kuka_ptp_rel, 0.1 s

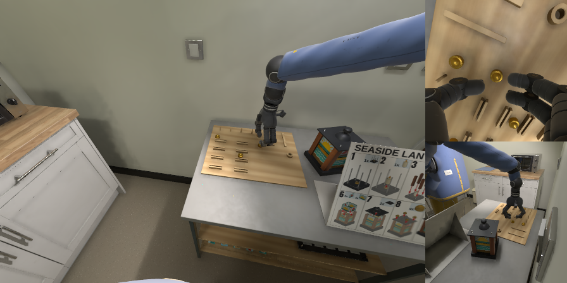R joints 113 15 -124 94 -61 20 -41, 802 -13 52, -1 1 -100, -88 -48 1, 33, tips 0 -29 159, 15 26 160, -15 26 160. Torso joints 590. Base. Camera 136 23 611, 70 23 -68, 32 -95 0

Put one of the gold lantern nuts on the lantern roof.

PTP_REL {A1 -0.64, A2 -0.12, A3 -0.23, A4 0.04, A5 0.32, A6 -0.95, A7 -0.08}
GRIP(32.5)
